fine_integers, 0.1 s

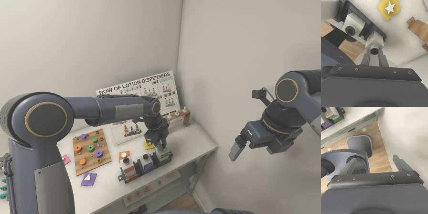R 217 -309 311, 0 0 -100, 0 -100 0, 110. L 402 -84 117, -16 -21 -97, 78 -62 1, 23. Base. Camera 51 -15 696, 71 -13 -69, -17 -98 0
21701,-30883,31146,-31403,41,0,11000,40151,-8438,11717,27032,13036,-3546,2312,0,0,0

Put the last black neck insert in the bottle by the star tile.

21818,-30940,31152,-31405,41,3,11000,40035,-8473,11659,27083,13096,-3576,1335,8,-14,-1
